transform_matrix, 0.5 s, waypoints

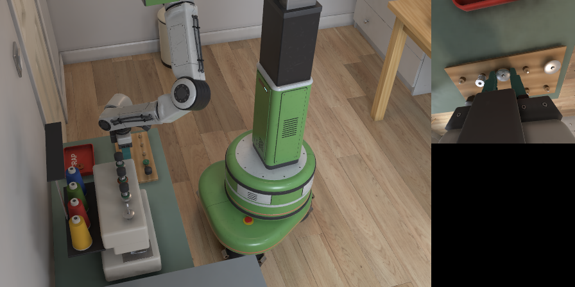R 555 59 753, 0 0 -100, -8 -100 0, 31. Base. Camera 709 1486 2128, -24 -69 -69, -94 33 0
matrix: 0.997 -0.083 -0.003 0.555 -0.083 -0.997 0.000 0.059 -0.003 0.000 -1.000 0.753; gripper: 0.031
base: 0.000 0.000 0.000

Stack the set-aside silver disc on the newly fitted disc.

matrix: 0.997 -0.082 -0.001 0.555 -0.082 -0.997 0.002 0.059 -0.001 -0.002 -1.000 0.803; gripper: 0.026
